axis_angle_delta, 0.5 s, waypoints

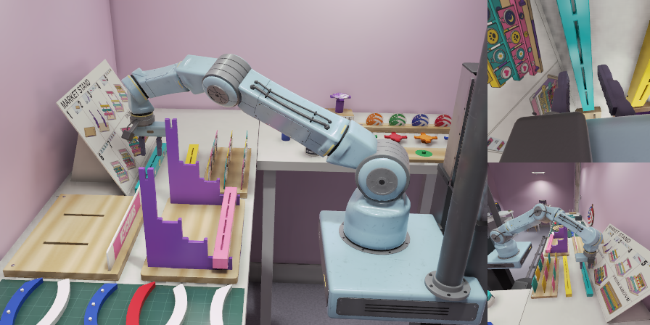R 679 -272 882, 0 0 -100, -100 -1 0, 36. Base. Camera 308 1057 1498, 6 -90 -44, -100 -6 0

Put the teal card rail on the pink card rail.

position: -0.3 -0.1 -4.3; rotation: -0.93 -0.18 0.31 0.1
base: 0.0 0.0 0.0
